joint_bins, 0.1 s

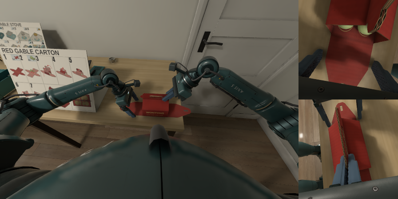R joints 57 39 -57 112 -94 77 -28, 417 -45 102, 0 58 -82, 100 1 1, 3. L joints 55 45 -66 111 -102 76 -31, 416 110 15, 1 -38 -92, -100 -2 0, 102. Torso joints 397. Base. Head 5 50. Camera 105 6 460, 64 5 -77, 8 -100 0

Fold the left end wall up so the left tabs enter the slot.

128 128 128 128 128 128 128 11 128 129 128 129 127 127 128 229 128 128 128 128 128 128
